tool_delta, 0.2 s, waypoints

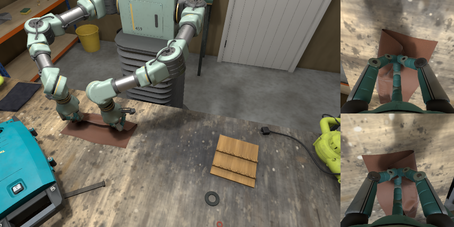R -432 747 645, -6 98 18, 79 -6 61, 0, tips 0 -6 145, 6 3 144, -8 6 145. L -218 748 598, 14 98 14, 43 7 -90, 0, tips 0 6 145, 5 -3 144, -9 -6 145. Base. Camera 787, 1 74 67, 100 -1 0

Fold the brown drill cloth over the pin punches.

R496499514502500496500t500507496i491495494m509493494 L497501513498499504500t500492496i492505495m509507494 B500500500
